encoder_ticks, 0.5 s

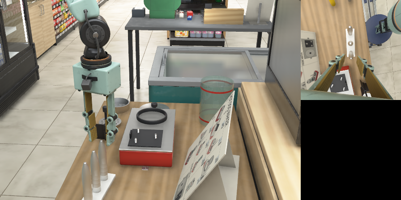R joints 73 28 132 0 19 -53, 186 -522 182, 0 0 -100, 34 94 0, 52. Torso joints 151. Camera -834 -767 774, 91 8 -41, 8 -100 -1
2883,2371,3554,2048,2269,1440,52,151

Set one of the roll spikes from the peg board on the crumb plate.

2881,2445,3573,2028,2172,1463,52,151
